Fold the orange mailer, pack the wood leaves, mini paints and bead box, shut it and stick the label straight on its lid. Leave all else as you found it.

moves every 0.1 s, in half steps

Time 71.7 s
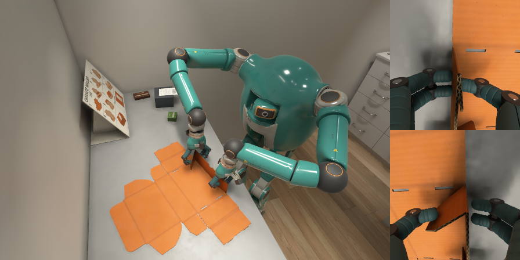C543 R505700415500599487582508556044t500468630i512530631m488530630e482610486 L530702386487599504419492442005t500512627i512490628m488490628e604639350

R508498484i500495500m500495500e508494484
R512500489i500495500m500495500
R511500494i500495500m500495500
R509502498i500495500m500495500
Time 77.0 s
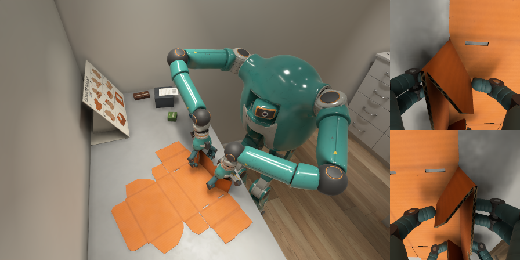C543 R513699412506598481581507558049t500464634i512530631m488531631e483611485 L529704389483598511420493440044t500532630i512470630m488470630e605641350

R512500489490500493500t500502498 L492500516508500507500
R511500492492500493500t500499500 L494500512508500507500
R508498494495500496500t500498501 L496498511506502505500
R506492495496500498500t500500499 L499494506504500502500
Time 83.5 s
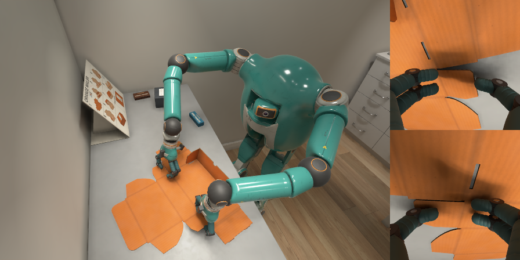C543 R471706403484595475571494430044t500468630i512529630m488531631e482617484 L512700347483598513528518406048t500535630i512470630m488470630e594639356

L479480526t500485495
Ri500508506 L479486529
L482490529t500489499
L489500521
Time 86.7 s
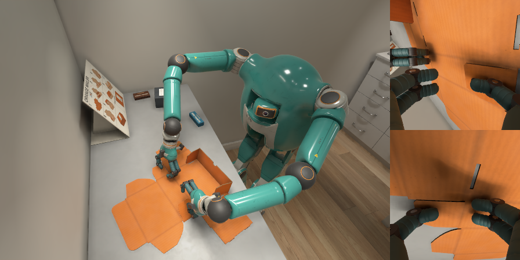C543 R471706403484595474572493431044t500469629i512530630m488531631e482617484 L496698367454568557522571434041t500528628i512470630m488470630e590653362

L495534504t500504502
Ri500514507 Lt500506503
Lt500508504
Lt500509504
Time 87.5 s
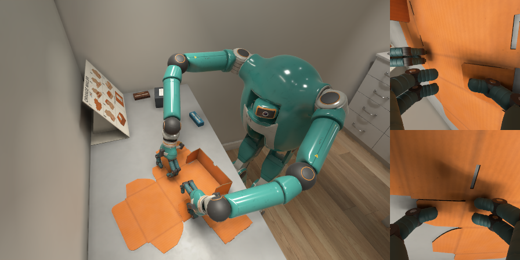C543 R471705404485596475571493430051t500467632i512539635m488531631e482616485 L496699366454569556524570433039t500526627i512470630m488470630e591653361

R464472522480528483500t500502498i500496498m500497499
R462498529482524483500t500509496i500484494m500493498 Lt500512504
R471524525490512490500t500502497i500492496m500501500
R482536513496504495500t500500499i500497500m500500501e496514511
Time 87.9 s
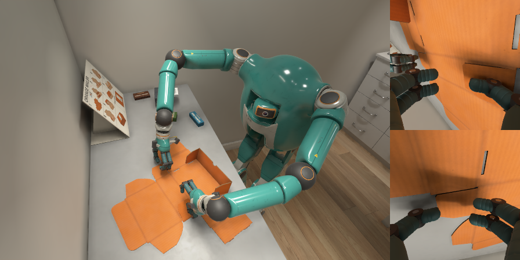C543 R465703409490594466557478421040t500472629i512532632m488527630e478617496 L495699367454569556524570433041t500528628i512470630m488470630e591653361

R494534502i500498498m500503501
R498522497t500498500i500498498 L499532506507504502500t500511503
hold
Rm500501500
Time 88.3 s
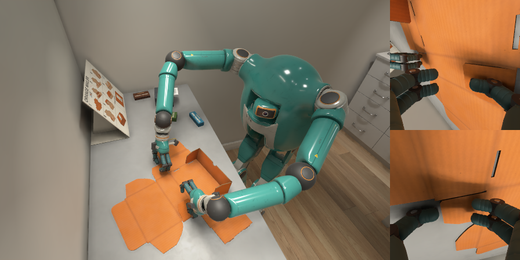C543 R464706410490593466557477421043t500469628i512530631m488530631e478618495 L495699367454569556523570433041t500528628i512470630m488470630e591653361

Rt500498502 L500532503
R499510496
R506506488
R513502478
R513502475
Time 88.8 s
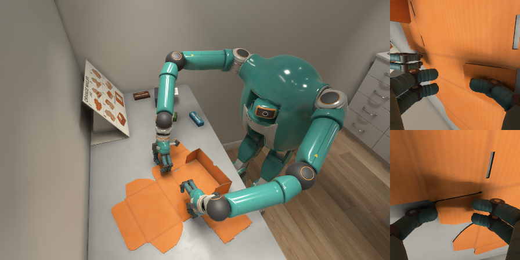C543 R465706408490594467557478421047t500466630i512530631m488530631e479618494 L495699367454569556523570433041t500528628i512470630m488470630e591653361

R510504477
Rt500505500
Rt500507500
R506508485t500509499
Rt500511499
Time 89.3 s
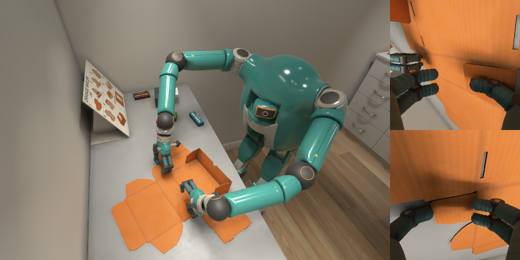C543 R466705407489594467557479420051t500461631i512530631m488530631e479618492 L495699367454569556523570432042t500529628i512470630m488470630e590653361

R508506484t500512498
R507504482t500513498
R508502481t500514497
R508498481t500515497
R508494481t500516496
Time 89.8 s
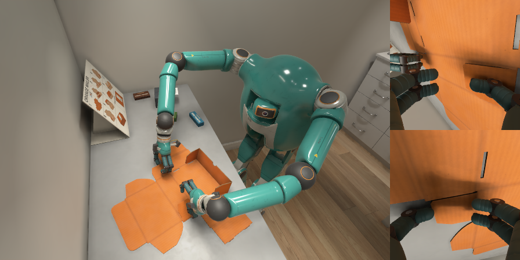C543 R466705407489594468557479420051t500462631i512530631m488530631e479618492 L495699367454569556523570432042t500529628i512470630m488470630e591653361

R508490481t500517495
R510486480t500517494
R511482479t500517494
R513480478t500518494 Lt500508503
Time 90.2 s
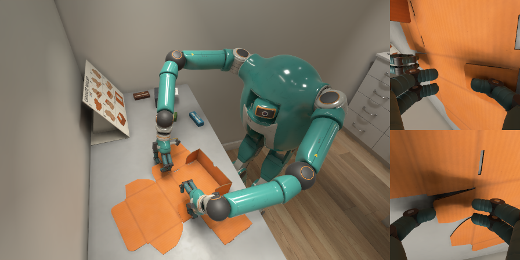C543 R466702407489594467557479420048t500465631i512530631m488530631e479616493 L495699366454570555523570432043t500530628i512470630m488470630e591653361

R515478476t500518494
R517478472
R520478470
R521482469t500515496 Lt500507503
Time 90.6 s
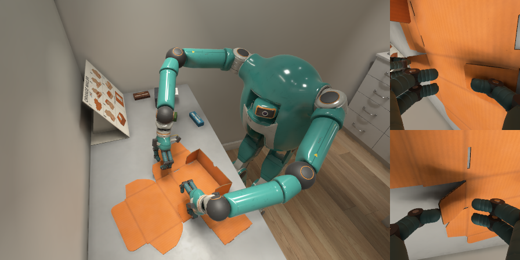C543 R467695404489594466557478421039t500474625i512530631m488530631e480613493 L495699366454569555523570432043t500530628i512470630m488470630e590653361

R521490471 Lt500507504
R514504482t500505502 Lt500507504
Rt500498504 Lt500507504
Rt500495506
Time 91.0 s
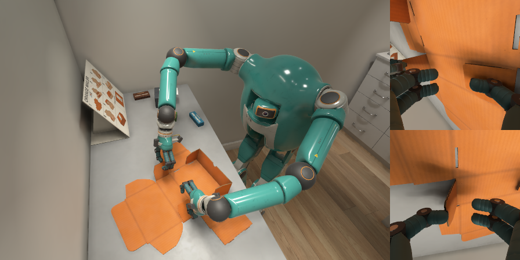C543 R469693402490594466557478421031t500482623i512530631m488530631e480612491 L495699366454569555523570432041t500528628i512470630m488470630e590653361

R504514495t500492507
Rt500491507
Rt500489508 Lt500508503
Rt500490507
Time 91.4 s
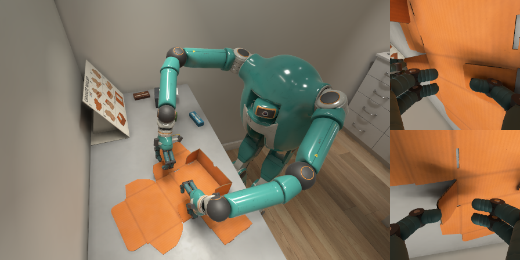C543 R470693402490594466557478421042t500471629i512530631m488530631e480612491 L495699366454569555523569432042t500529628i512470630m488470630e590653361

Rt500493506
Rt500498500
R496502501t500500498
R484500515498502497500t500501498
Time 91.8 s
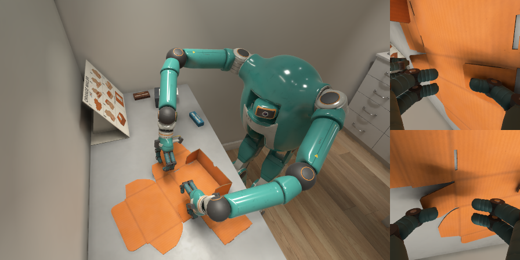C543 R470694402490593466557477421045t500468630i512530631m488530631e480613491 L495699366454569556523570432041t500528628i512470630m488470630e591653361

R467498533494502495500
R465516537490500493500 Lt500509503
R473542531488500491500
R485556514491500492500
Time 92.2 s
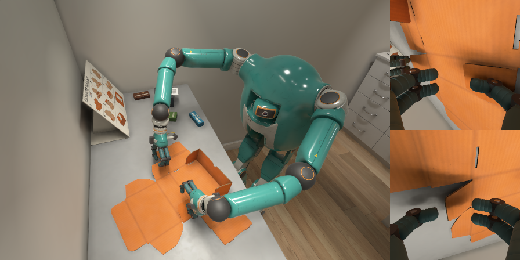C543 R464698409495591459555468423045t500468630i512530631m488530631e477617501 L495699366454569556523570432042t500529628i512470630m488470630e591653361

R496554495492500493500
R509536473494500495500e501520482
R521510454
R521480454494496495500
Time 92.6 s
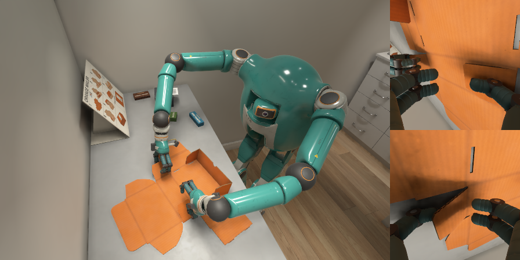C543 R467703402498589455554463425045t500468630i512530631m488530631e477621497 L495699366454569556523570432042t500529628i512470630m488470630e591653361

R517460467490490490500
R516458475488488487500
R520464470485488486500
R523478465485488486500
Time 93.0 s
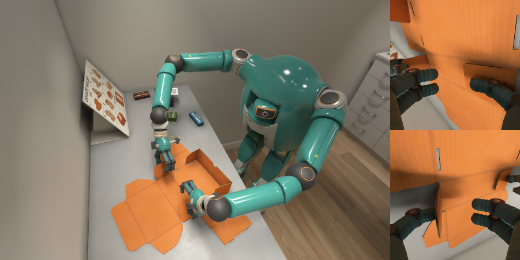C543 R472693396510584447557451434045t500468630i512530631m488530631e477623498 L495699366454569556523570432042t500529628i512470630m488470630e591653361

R527490462485488486500t500501499
R525502463483488488500
R522514466483490488500
R521522471484490489500e504542489
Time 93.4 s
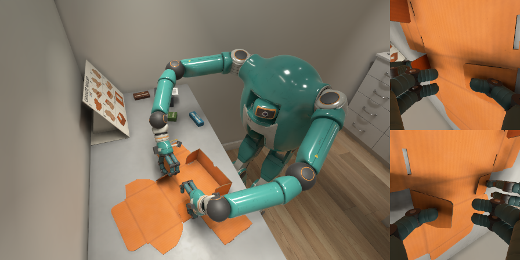C543 R478694389522576438557439445045t500468629i512530631m488530631e477631496 L495699366454569556523570432042t500529628i512470630m488470630e591653361

R521524474484488489500t500501500e506544491
R517522480484490489500 Lt500509503
R513522488487492490500
R505518494491494494500
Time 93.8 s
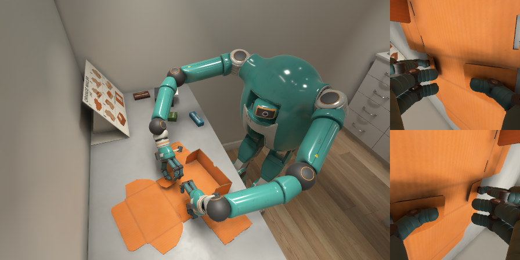C543 R482696386531568433556430455044t500469629i512530631m488530631e479640496 L495699366454569556523570432042t500529628i512470630m488470630e591653361

R500522497
R498522497
R499526496
R499526496t500497502
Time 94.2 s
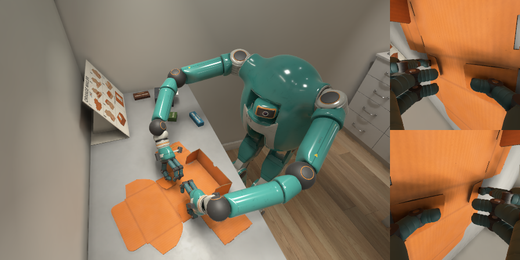C543 R482698386531567433557430457040t500473627i512530631m488530631e479641496 L495699366454569556522570432043t500530628i512470630m488470630e590653362

Rt500495503 Lt500508503
R501524494t500494503
Rt500493503
Rt500492503 L499530506
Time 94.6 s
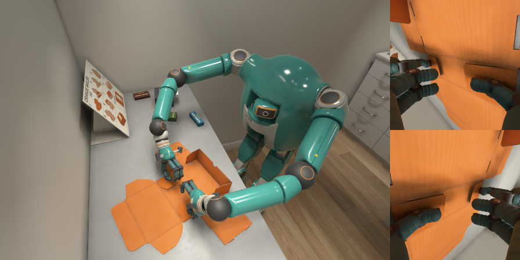C543 R482698386531568433557431456040t500473628i512530631m488530631e479641495 L495699366454569556522570432043t500530628i512470630m488470630e590653362

Rt500491503 L503492498490504490500t500507503
Rt500491503 L510442487467508480500
Rt500490504 L522404476453510478500
Rt500489504 L540412477449514476500t500497499
